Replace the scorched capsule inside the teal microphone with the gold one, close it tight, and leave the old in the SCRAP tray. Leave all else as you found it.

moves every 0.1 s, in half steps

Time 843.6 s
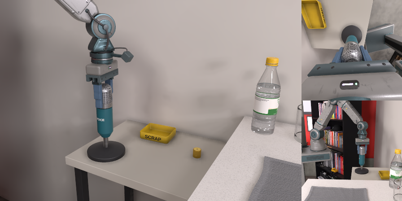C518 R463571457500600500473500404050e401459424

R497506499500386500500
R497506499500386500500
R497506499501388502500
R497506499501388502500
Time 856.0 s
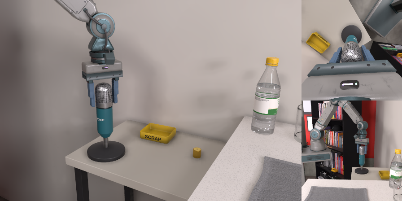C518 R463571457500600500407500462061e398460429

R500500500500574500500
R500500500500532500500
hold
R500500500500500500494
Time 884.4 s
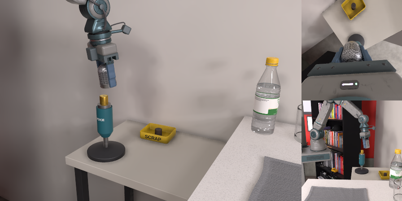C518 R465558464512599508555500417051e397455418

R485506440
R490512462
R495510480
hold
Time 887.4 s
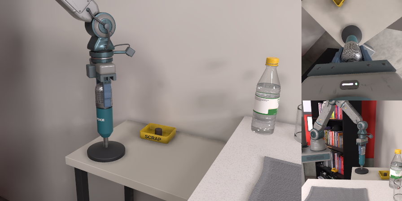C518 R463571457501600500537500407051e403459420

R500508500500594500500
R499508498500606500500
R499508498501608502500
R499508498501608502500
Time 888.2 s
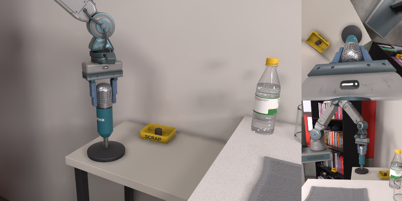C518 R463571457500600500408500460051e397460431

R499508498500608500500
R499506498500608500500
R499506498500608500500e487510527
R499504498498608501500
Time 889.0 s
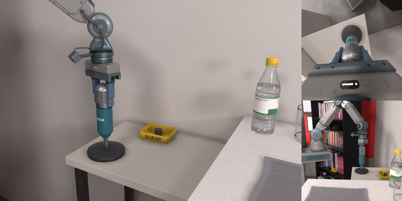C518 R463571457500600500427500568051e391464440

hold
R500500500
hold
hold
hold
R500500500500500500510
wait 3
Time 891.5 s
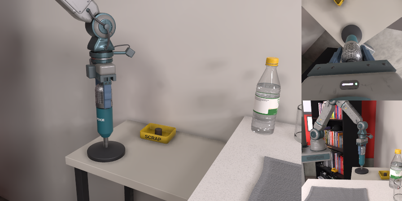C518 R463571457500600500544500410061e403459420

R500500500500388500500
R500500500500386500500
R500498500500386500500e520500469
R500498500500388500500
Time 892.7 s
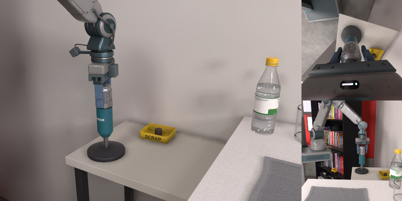C518 R463571457500600500509500600061e415461404

R500498500500404500500
R500500500500448500500
R501500502500484500500
R498500501
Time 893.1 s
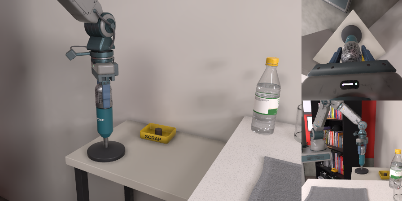C518 R463571457500600500465500594061e417462401

R498500501500500500494
hold
R500500500500502500494
hold
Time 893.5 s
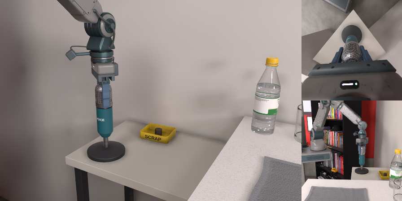C518 R463571457500600500465500594052e417462401

R499500503500500500494
hold
R499500503500516500500
R499502503500560500500
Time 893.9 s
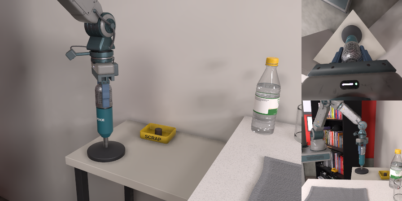C518 R463571457500600500466500594051e417462401

R499502503500598500500
R499504503500612500500
R499504503500614500500
R498506501500614500500
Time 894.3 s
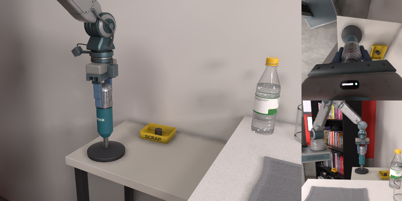C518 R463571457500600500543500590051e413460407

R498506501500614500500e486498521
R498506501500614500500
R498506501500614500500
R498506501500616500500
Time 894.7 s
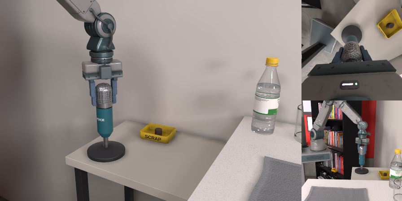C518 R463571457500600500596500529051e409459412

R498506501500616500500
R498506501500614500500
R498506501500614500500
R498506501500614500500
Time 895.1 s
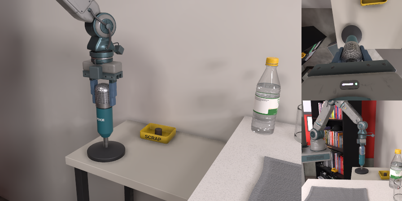C518 R463571457500600500586500449051e406459417

R498506501500614500500
R498506501500614500500
R498506501500616500500
R498506501500616500500
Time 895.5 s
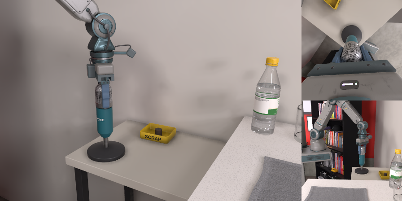C518 R463571457500600500520500402051e402459423

R498506501500614500500
R498506501500614500500
R496506502500614500500
R496506502500616500500
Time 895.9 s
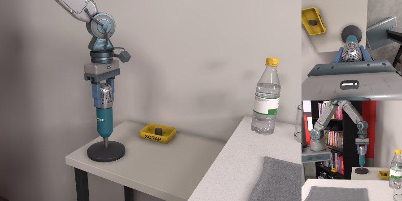C518 R463571457500600500441500419051e398460428

R498506501500616500500e488506524
R498504501500614500500
R498504501500614500500
R498502501500614500500
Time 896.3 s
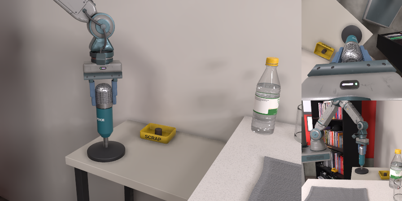C518 R463571457500600500401500489051e395461434

R498502501500614500500
R498500501500616500500
R498500501500598500500
R498500501500554500500
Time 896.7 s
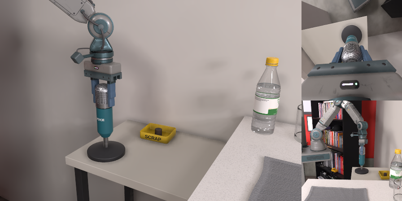C518 R463571457500600500423500564051e391464440

hold
hold
R498500501500500500510
hold
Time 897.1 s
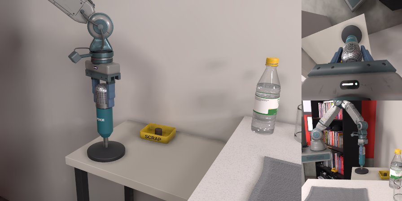C518 R463571457500600500428500569061e391464441

R500498500500496500500
R502500499500464500500
R502500499500424500500
R502500499500400500500
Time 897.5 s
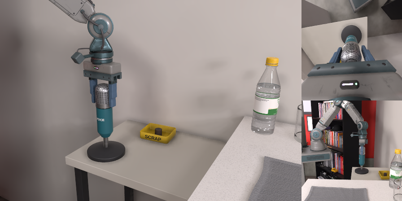C518 R463571457500600500412500547061e392463439

R500498500500394500500
R500500500500394500500
R500500500500396500500
R500500500501396502500
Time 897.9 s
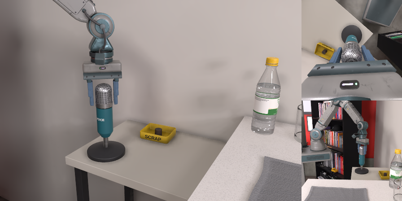C518 R463571457500600500404500472061e395461433

R498500501501394502500
R500500500500394500500
R500500500500394500500
R500500500500394500500
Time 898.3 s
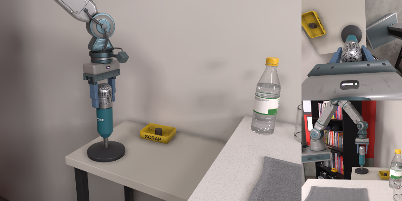C518 R463571457500600499451500413061e399460428

R500500500500394500500
R500500500501396502500
R500500500501396502500
R500500500500394500500
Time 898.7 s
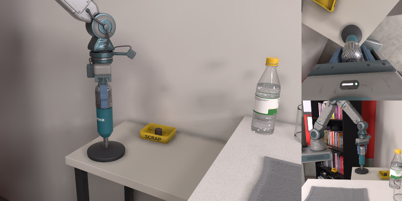C518 R463571457500600500527500404061e402459423

R500498500500394500500
R498498501500394500500e519498470
R500500500500396500500
R500502500500396500500
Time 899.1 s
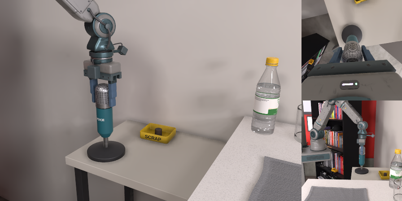C518 R463571457500600500587500450061e406459417

R500502500500394500500
R500500500500394500500
R500500500501394502500
R500500500501394502500
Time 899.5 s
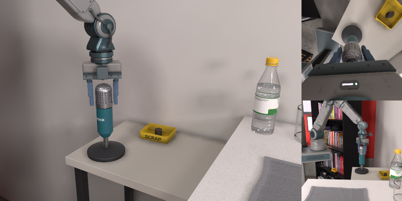C518 R463571457500600500597500526061e409459412

R500500500500396500500
R500500500502396499500
R498500501502394499500
R500500500500394500500
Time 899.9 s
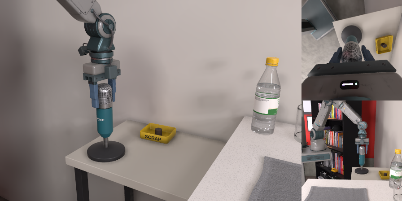C518 R463571457500600500559500581061e413460407

R500500500500394500500
R500500500500394500500
R500500500500398500500
R500500500500430500500
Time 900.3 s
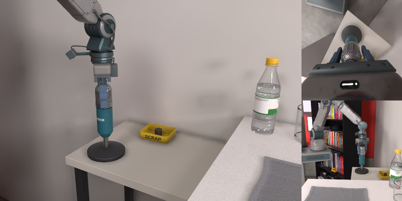C518 R463571457500600500476500597061e417462402

hold
R500500500500494500500
R500500500500500500494
hold
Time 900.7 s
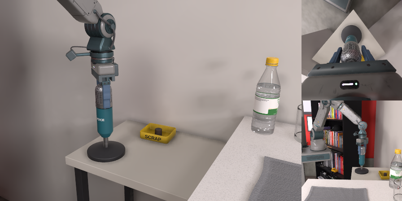C518 R463571457500600500464500593056e418462401

R500500500500502500494
hold
R499500503502500499494
hold
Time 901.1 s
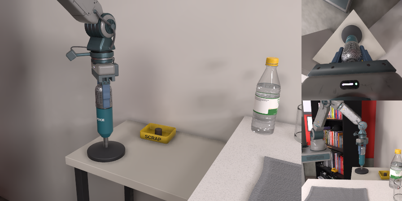C518 R463571457500600500464500593051e417462401

R498500501500502500500
R498500501500538500500
R498502501500582500500
R498504501500606500500
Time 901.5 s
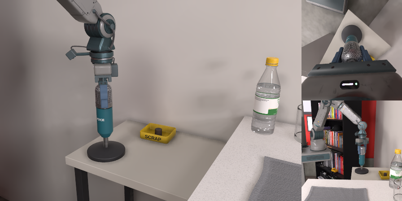C518 R463571457500600500492500600051e416461403

R498504501501612502500
R498506501501614502500
R498506501500614500500
R498506501500614500500e485498523
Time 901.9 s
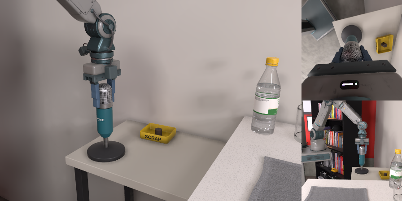C518 R463571457500600500568500573051e411460409

R498506501500614500500
R498506501500614500500
R498506501500614500500
R498506501500614500500
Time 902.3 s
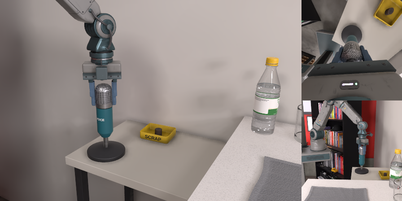C518 R463571457500600500600500499051e408459414

R498506501500614500500
R498506501500614500500
R498506501500614500500
R498506501500614500500
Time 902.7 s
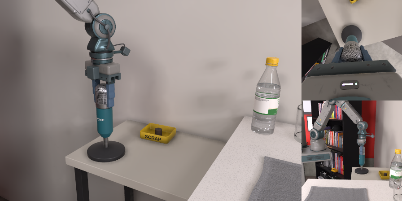C518 R463571457500600500566500425051e404459420

R498506501500614500500
R498506501501614502500
R498506501501614502500
R498506501500614500500
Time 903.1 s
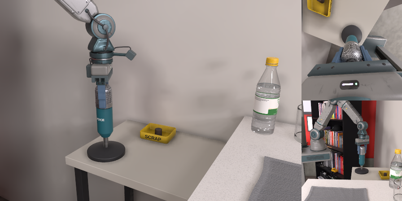C518 R463571457500600500500500400051e400459425

R498506501500614500500e488504522
R498506501500614500500
R498506501501614502500
R498504501500614500500
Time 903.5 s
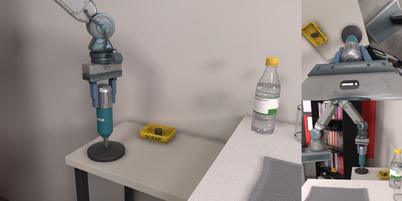C518 R463571457500600500419500441051e397460430

R498504501500614500500
R498504501500614500500
R498502501500614500500
R498500501500614500500
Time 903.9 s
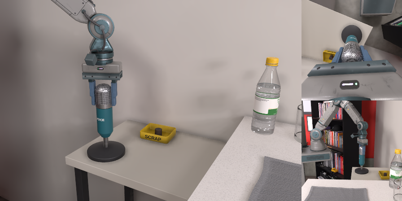C518 R463571457500600500402500520051e393462437

R498500501500610500500
R498498501500576500500
R498498501500532500500
hold
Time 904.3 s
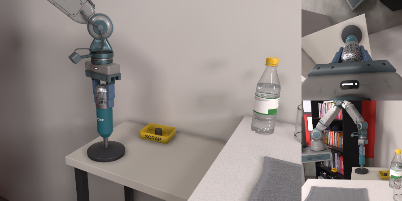C518 R463571457500600500427500569051e390464442

hold
R498498501500498500510
hold
hold
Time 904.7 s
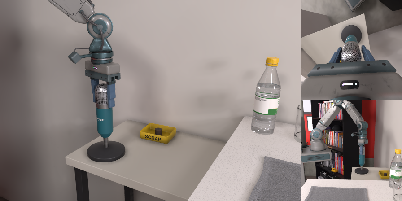C518 R463571458500600500427500568061e390464442

hold
R501502497500484500500
R501502497500444500500
R500500500500410500500
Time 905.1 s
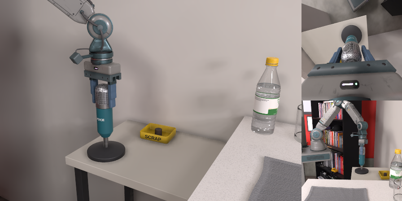C518 R463571457500600500416500554061e391464440

R500498500500398500500
R500498500500396500500
R500500500500396500500
R500500500500396500500
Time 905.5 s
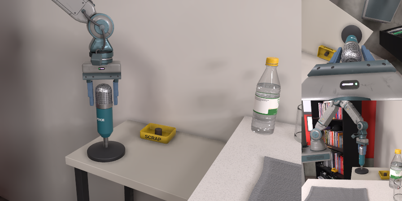C518 R463571457500600500402500481061e395461434

R498500501500394500500
R500500500500394500500
R500500500500396500500
R500500500501396502500
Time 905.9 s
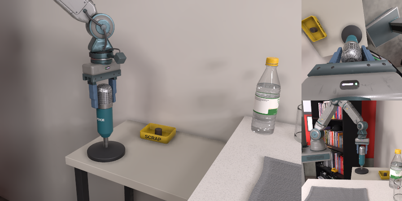C518 R463571457501600500443500418061e398460428

R500500500501396502500
R500500500500396500500
R500500500500396500500
R498500501500396500500
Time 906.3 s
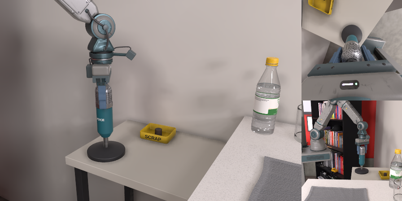C518 R463571457500600500516500401061e401459424

R500500500500396500500
R500500500500394500500e520498472
R501500502500394500500
R500500500500396500500
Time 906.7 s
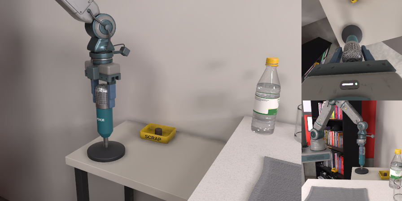C518 R463571457500600500575500433061e405459418

R500500500500396500500
R500500500500396500500
R500500500500396500500
R500500500500396500500
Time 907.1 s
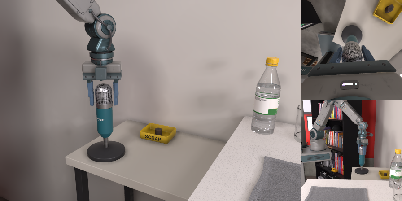C518 R463572457500600500599500514061e409459414

R498500501500396500500
R500500500500396500500
R500500500500394500500
R500500500501410502500
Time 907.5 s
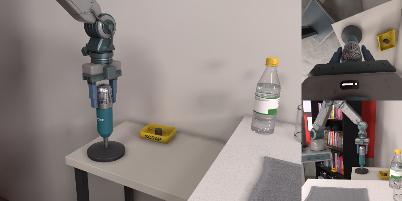C518 R463571457500600500561500579061e412460409

R500500500501452502500
R500500500502486499500
hold
R500498500500500500494
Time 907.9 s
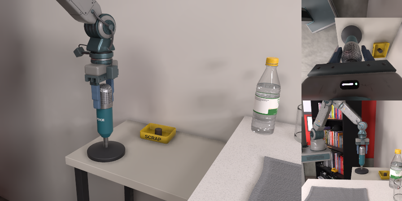C518 R463572457500600500543500591061e413460407

R500500500
hold
hold
hold
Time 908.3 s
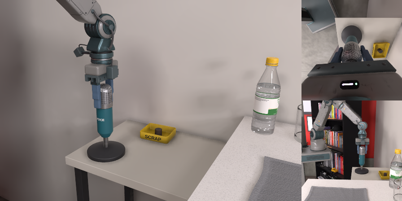C518 R463572457500600500543500591055e413460407

R500500500500500500494
hold
R501500502500500500494
hold
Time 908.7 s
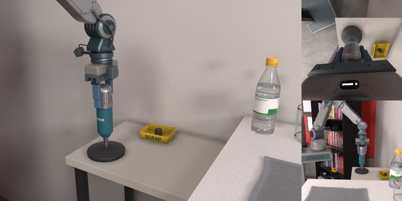C518 R463572457500600500543500590051e413460407

hold
R500500500500516500500
R500500500500556500500
R500502500500588500500
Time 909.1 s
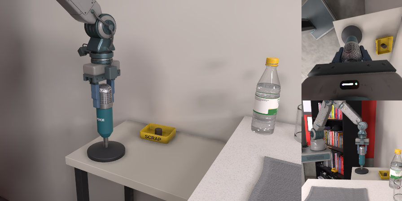C518 R463572457500600500565500576051e412460408

R500504500500602500500
R500504500500604500500
R500506500500604500500
R499506498500604500500
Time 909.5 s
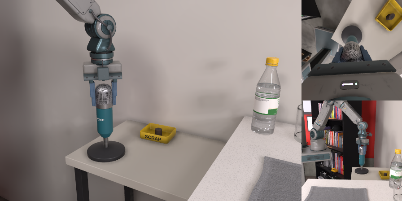C518 R463572457500600500598500520051e409459414

R499508498500604500500e489502519
R499510498498602501500
R497510499498602501500
R497512499498604501500
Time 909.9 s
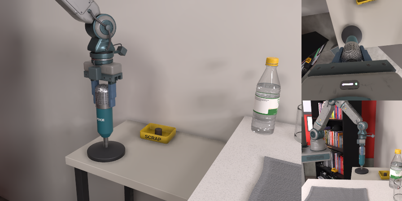C518 R463572457500600500585500447051e406459418

R497512499498604501500
R497512499498604501500
R496512500500604500500
R496512500500604500500
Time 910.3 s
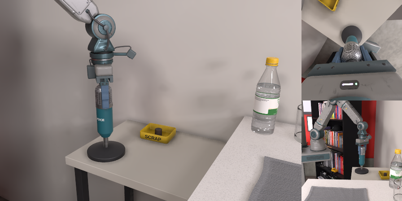C518 R463572457501600500515500401051e402459423

R496512500499604503500
R496512500499604503500
R496512500501602502500
R496512502501602502500
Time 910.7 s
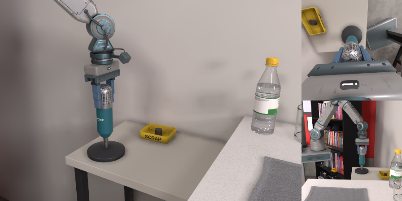C518 R463572457501600500443500418051e399460428

R496512502501604502500
R496512502501600502500
R496510502498588501500
R496510502498576501500
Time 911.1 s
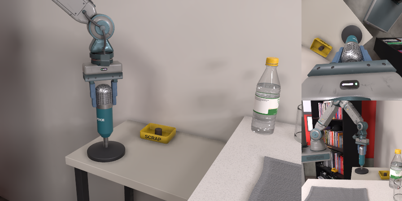C518 R463572457500600500404500473050e395461434

R498510501500564500500
R498510501500554500500e499506512
R498510501501544502500
R498510501501536502500
